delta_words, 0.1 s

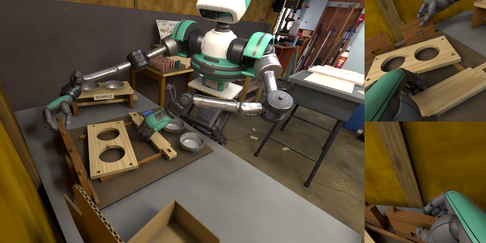R -394 419 532, 48 64 -60, -73 -10 -68, 10, tips 16 34 124, 22 61 125, 4 59 125, -13 56 122, -27 56 109. L -89 466 632, -22 93 30, 84 2 55, 46, tips 16 -17 124, 21 -78 125, 4 -77 125, -12 -76 122, -28 -75 110. Base. Camera 502, 6 53 84, 99 -11 0

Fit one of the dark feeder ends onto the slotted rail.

R up 2 close 10t504539478i498477490m501488494r501493497l500501500 L up 2 close 15t502459486i500524494m500513497r500506499l500500500 B500500500
